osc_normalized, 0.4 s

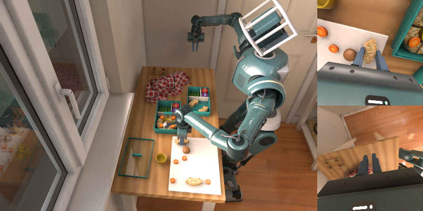R 359 -401 154, -1 -1 -100, -100 1 1, 13. L 423 297 30, 0 0 -100, -1 -100 0, 32. Base. Camera 438 1136 1099, 9 -71 -70, -100 -10 -3

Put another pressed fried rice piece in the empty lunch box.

[0.000, 0.000, 0.000, 0.000, 0.000, 0.000, 0.77, -0.013, -0.024, 0.253, 0.000, 0.002, -0.014, 0.47, 0.000, 0.000, 0.000]
